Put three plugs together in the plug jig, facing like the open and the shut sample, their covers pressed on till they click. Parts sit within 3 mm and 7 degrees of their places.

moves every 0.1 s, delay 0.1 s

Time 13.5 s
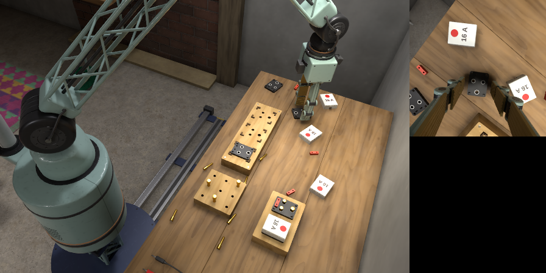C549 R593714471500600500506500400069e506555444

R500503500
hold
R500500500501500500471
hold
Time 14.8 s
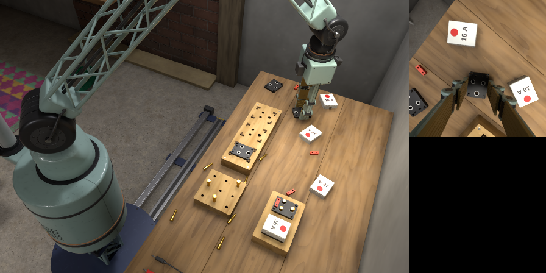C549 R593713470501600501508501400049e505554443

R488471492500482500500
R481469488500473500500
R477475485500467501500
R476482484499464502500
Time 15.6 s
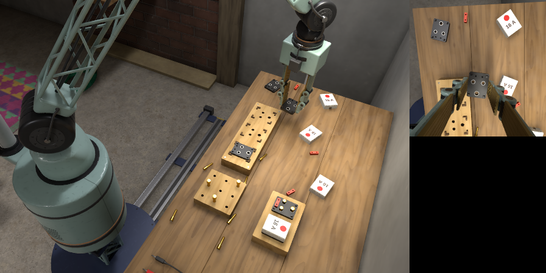C549 R575696459501600501586499449049e486536434

R475496484499462501500
R475497484499462502500
R476498484499463501500
R476500484499463501500
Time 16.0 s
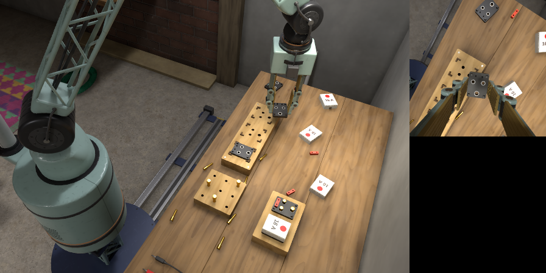C549 R566695452501600501600499497049e481532431

R475502483499462501500
R475504483499462501500
R475505484499463501500
R476507485499464501500
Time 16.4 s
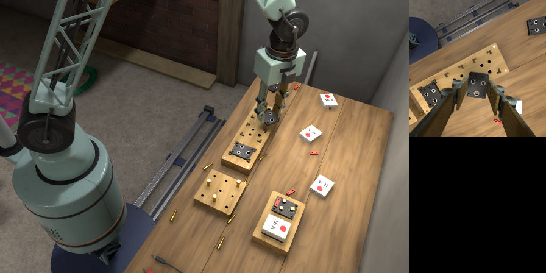C549 R555696445501600501586499551049e474527427

R478510486499467501500
R482512488500473501500
R486513491500479501500
R492513495500487501500
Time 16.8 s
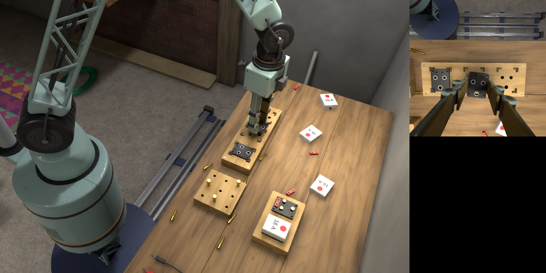C549 R546700440500600501555499584049e471525424

R496511498499494501500
R498506499
R500502500500499500500
R500500500
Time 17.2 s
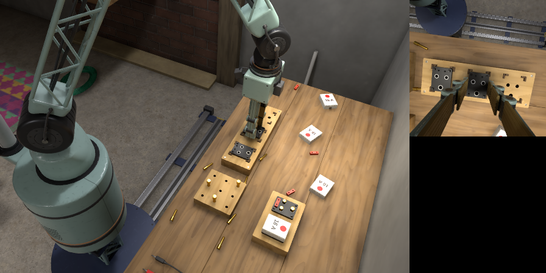C549 R544704439499600500547500588049e474527425

hold
hold
R501501499
R501503499
R501504500
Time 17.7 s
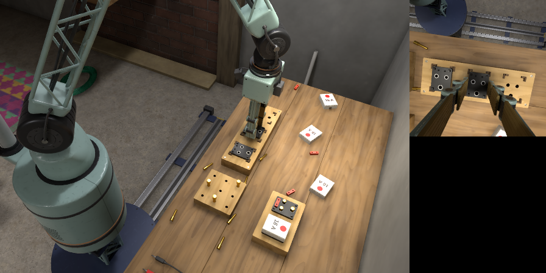C549 R545705438500600501547500588049e474527424

R500504501
R500503500
R500503500
R500502500
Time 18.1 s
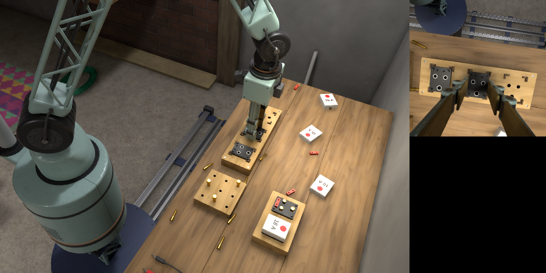C549 R545706438499600501547500588049e475527425

hold
hold
R500500500500500500511
hold
hold
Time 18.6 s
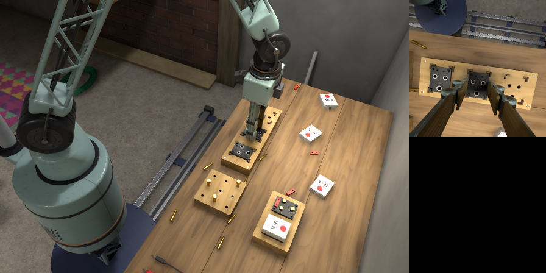C549 R545706438499600500547500588049e475528425

hold
hold
hold
R500497500
R500491500
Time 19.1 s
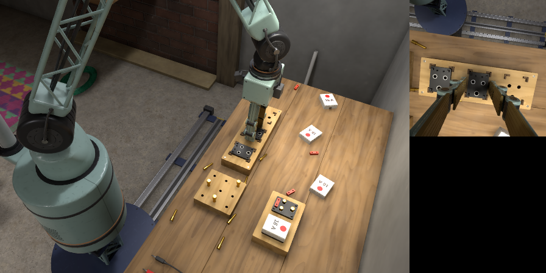C549 R545706438499600501547500588061e475527425

R502484505500504500500
R505480514500510500500
R510481525500519500508
R514485536500527500500
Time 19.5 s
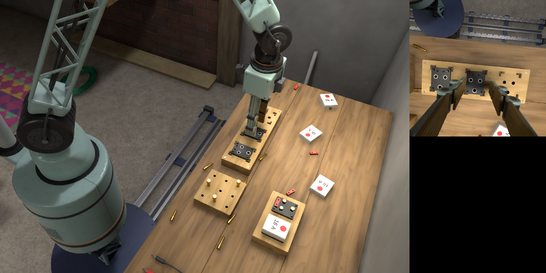C549 R546699442500600501556500583061e471525426

R517489543500531501500
R518493546500533500500
R519496546500534500500
R518499546501534500500
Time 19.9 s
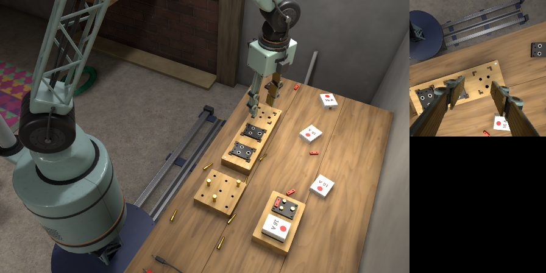C549 R553695460500600499588501548068e474529436

R519501545502534499500
R518503546502534499500
R518504547501534499500
R519508548501535499500
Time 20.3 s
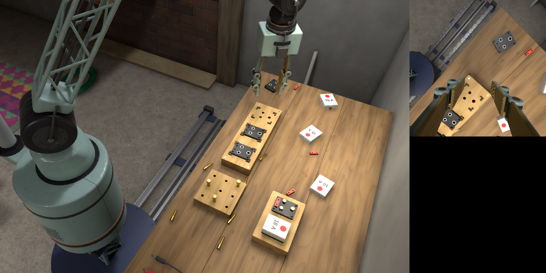C549 R561695480499600499600501499068e480535447

R518510548502535499500
R518514545502533499500
R517517542502531499500
R514521535501526499500
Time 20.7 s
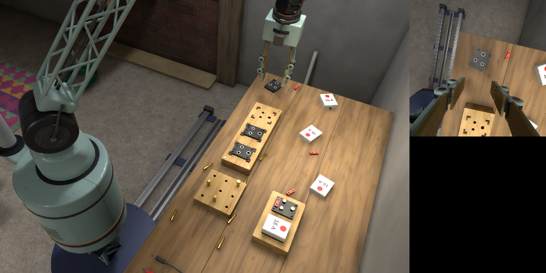C549 R569699500499600499587500450068e488544459

R511523525501519498500
R506520515502511498500
R502514505
R501507500
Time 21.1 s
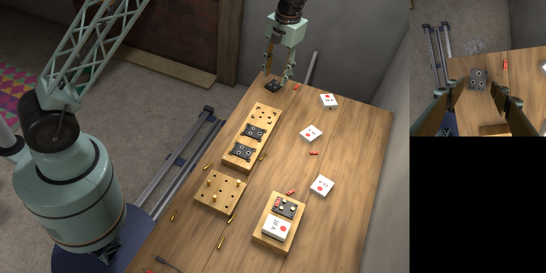C549 R572707510499600498572500431069e492550465

hold
hold
R500500500
hold
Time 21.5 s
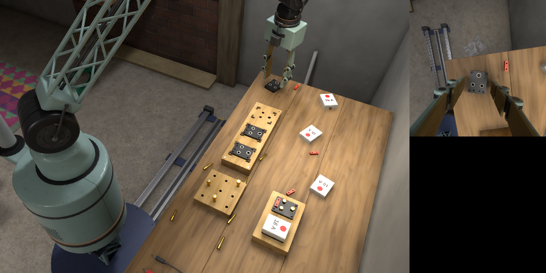C549 R573709510500600500572500431069e492550465

R500506500500501500500
R500513500
R500516500
R500513500
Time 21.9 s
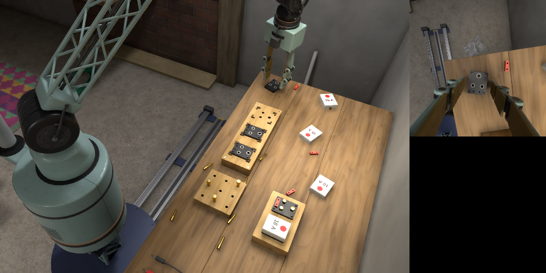C549 R573713510500600500571500430068e494553466

R500507500
hold
R500500500
R500500500500500500471
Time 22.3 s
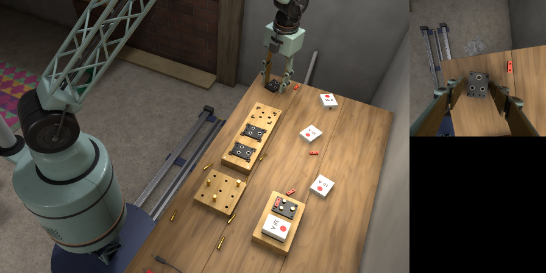C549 R572715510500600500571500430069e495553466

hold
hold
hold
hold
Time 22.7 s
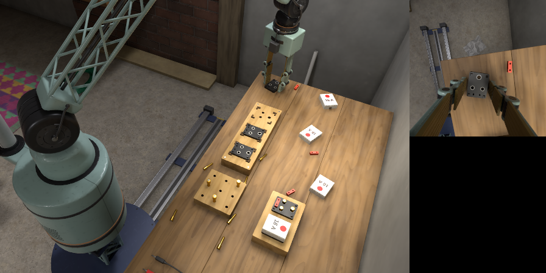C549 R572715510500600500571500430050e495553466

hold
hold
hold
R500492499
R499484496500503500500
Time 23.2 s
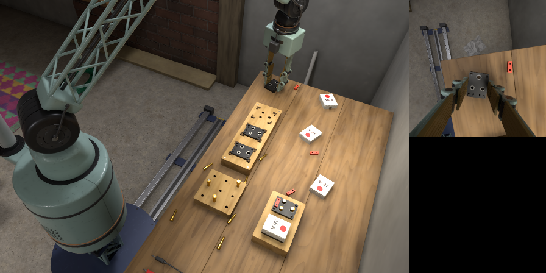C549 R572715510500600500571500430049e495553466

R495473484500512500500
R490469470500521500500
R484471456500531501500
R482479449500537501500
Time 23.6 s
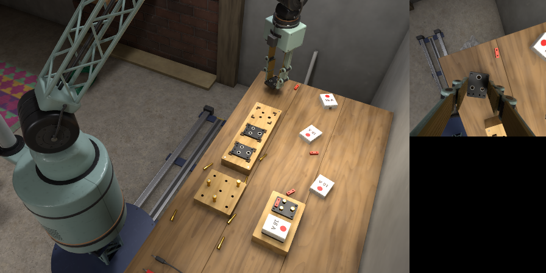C549 R570704501501600501554500416049e489546460

R481488445499540502500
R480493445499540502500
R482499447499539502500
R483503450498536502500
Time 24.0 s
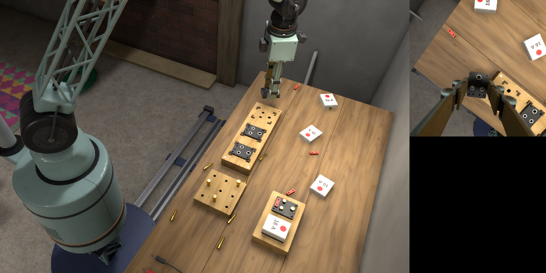C549 R562699478501600502497502400049e481535445

R486507458498530502500
R488510467498524501500
R493511480498515501500
R496511490498508501500
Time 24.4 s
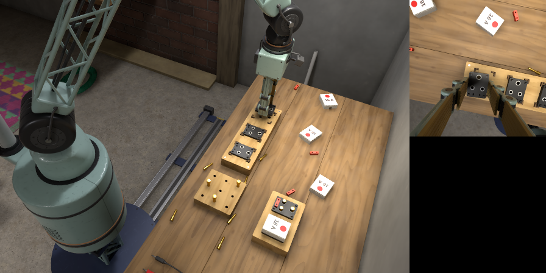C549 R556702460501600502455502411049e479531435

R499507496
hold
hold
hold
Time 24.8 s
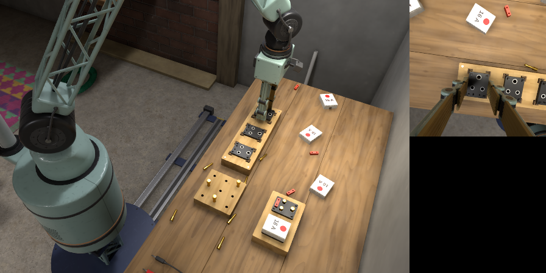C549 R556704459500600500453500412049e480532436

R500501501
R500503501
R500505501
R500505500
R500504500
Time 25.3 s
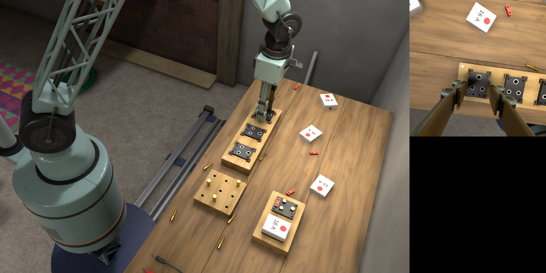C549 R556705460500600500453500412049e481533436

hold
R500501500
hold
hold
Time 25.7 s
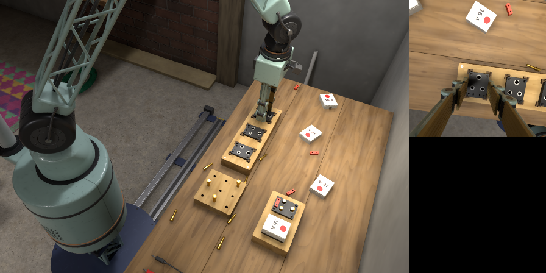C549 R556707460500600500453500412049e481533436

R500501500500501500511
hold
hold
hold
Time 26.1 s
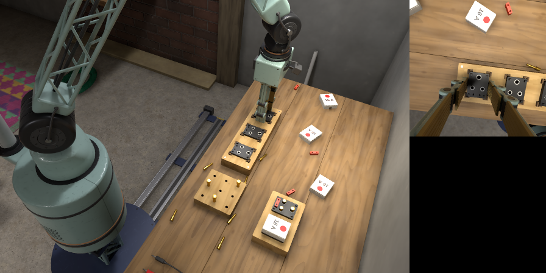C549 R556707460500600500452500412060e481533436

R500499500
R500494500
R499490499
R496487494
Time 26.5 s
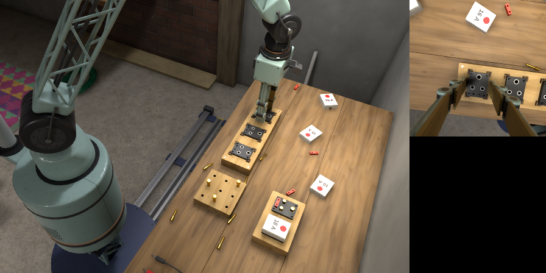C549 R555704460500600500452500412060e480532436

R493487486500499500466
R487488474
R481490464
R477493458
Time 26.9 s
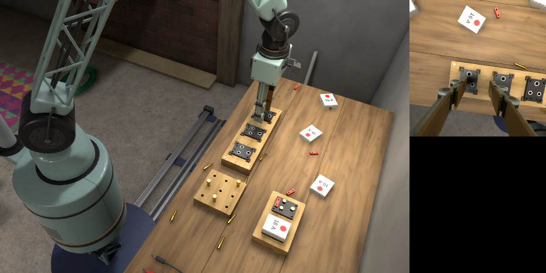C549 R551700452501600500453501412052e475528432

R476494455
R475496454
R475496454
R475497454
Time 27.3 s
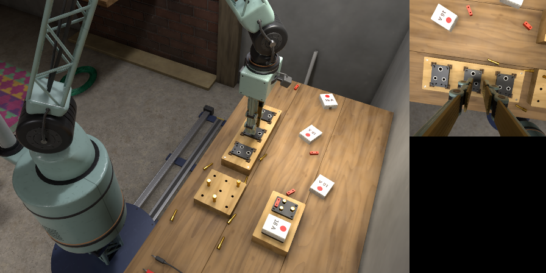C549 R541698432501600502453502412026e467523421

R476498453
R475499453
R475500454
R475501454
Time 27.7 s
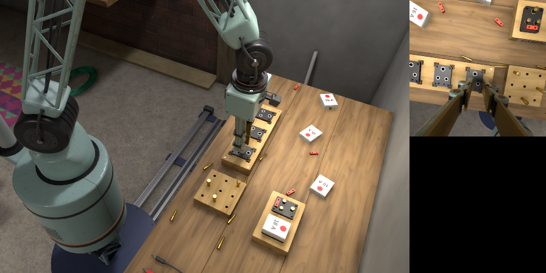C549 R529697410501600502453503412026e457518409

R475501454
R475502453
R476502454
R477503456
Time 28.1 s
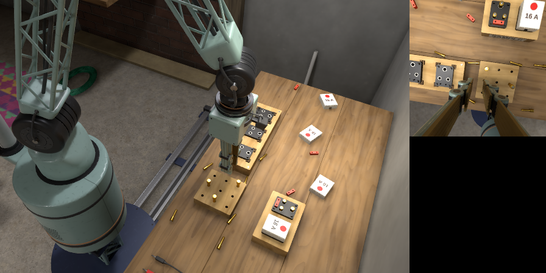C549 R520697393501600502453503412026e453516402

R478504461
R483505467
R487505475
R491505484
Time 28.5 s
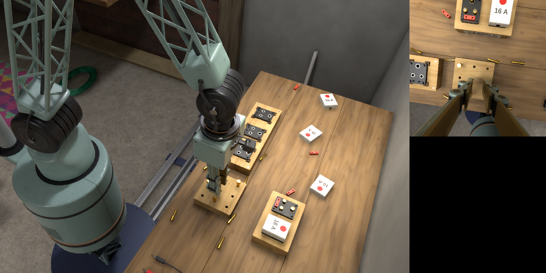C549 R511699376501600502453503412026e449515392

R495505491
hold
R500501498
hold
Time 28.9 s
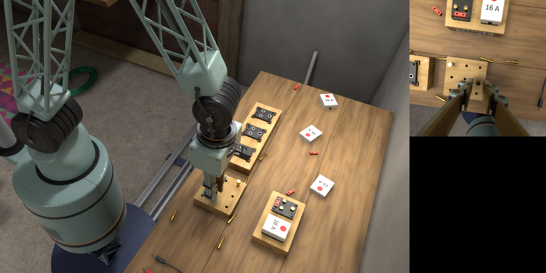C549 R510700374500600501453501412026e450516391

hold
R500506500
R500511500
R501511499
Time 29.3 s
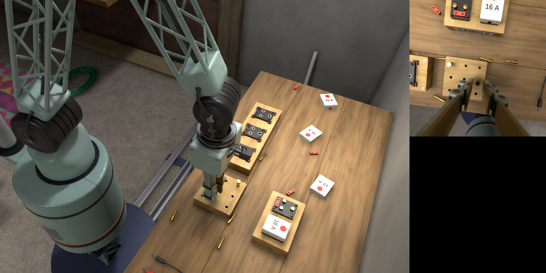C549 R510703373500600500453500412026e452517391

R500508500
hold
hold
hold
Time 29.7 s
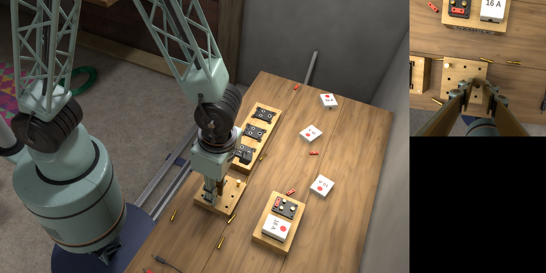C549 R510705373500600500453500412026e454518390

R500500500500500500474
hold
hold
hold
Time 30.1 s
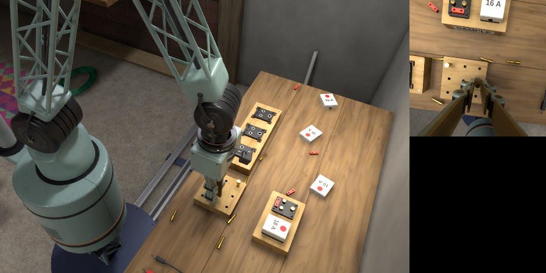C549 R510705373500600500453500412011e454518390

hold
hold
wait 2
R500494500
R500487500
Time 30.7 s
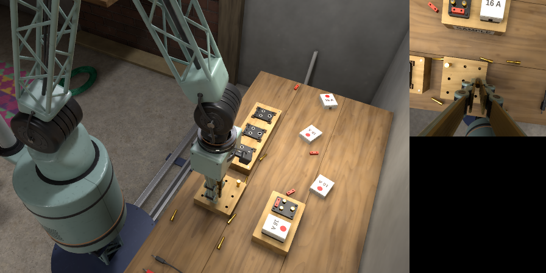C549 R510704373500600500453500412011e453517391

R500479500
R502476503
R508477513
R517482524
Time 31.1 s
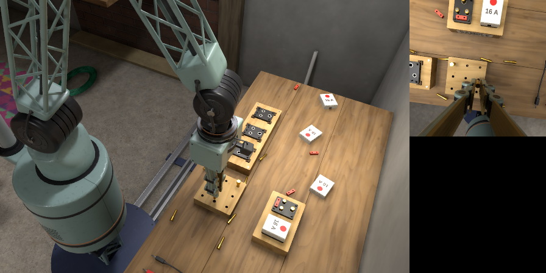C549 R510696374501600500453500412011e447514393

R525487536
R530491543
R532496546
R532499547
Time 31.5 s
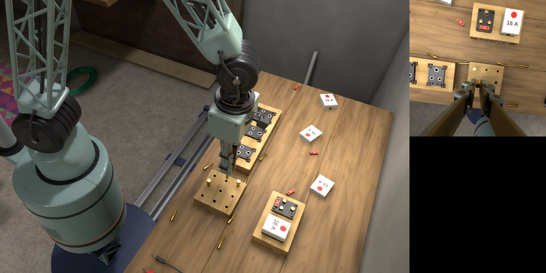C549 R521690390499600498453498412011e447514401

R531502546
R528504543
R524507535
R518508527
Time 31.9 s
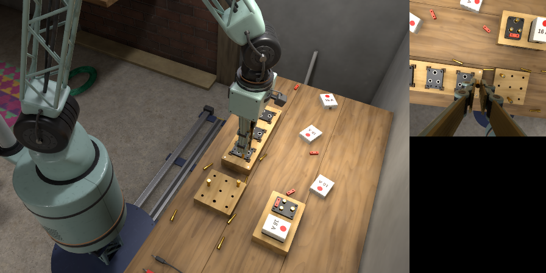C549 R534692410499600498453498412011e458518410

R512508517
R506507509
R502505503
hold
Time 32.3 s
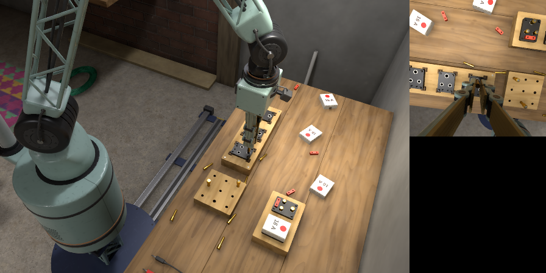C549 R538694415500600500453500412011e462520412

hold
hold
R500501500
R499503500
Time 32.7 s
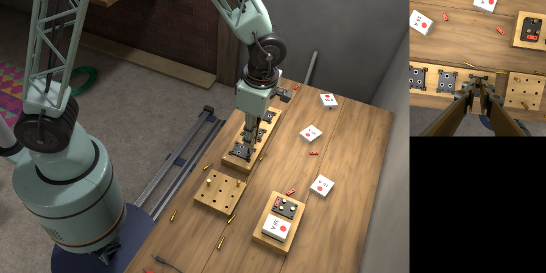C549 R538695415500600500453500412011e462520412

R499507500
R500510500
R500512500
R500512500
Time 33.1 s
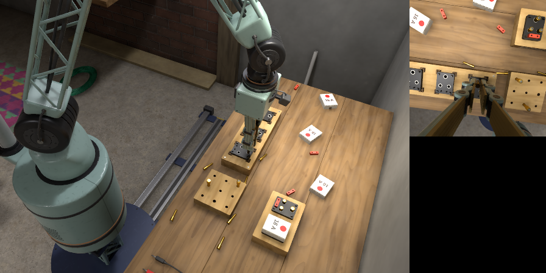C549 R538699415500600500453500412011e465521412

R501512500
R500511500
R500509500
R500505500
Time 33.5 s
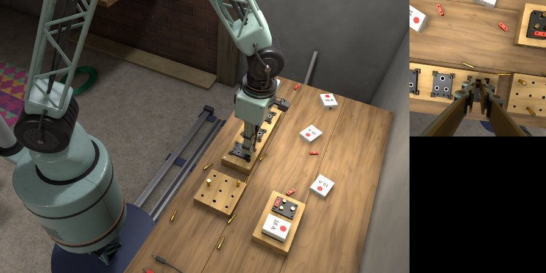C549 R538703415500600500453500412011e468523412

R500502500
hold
hold
R500500500500500500510
R500500500500500500506
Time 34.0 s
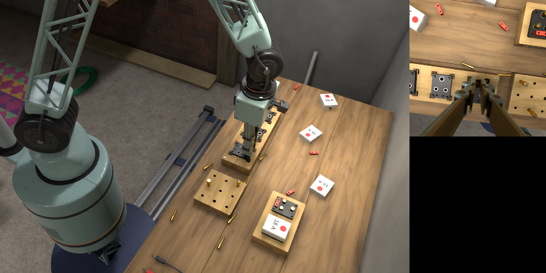C549 R538704415500600500453500412011e469523412

hold
hold
hold
hold
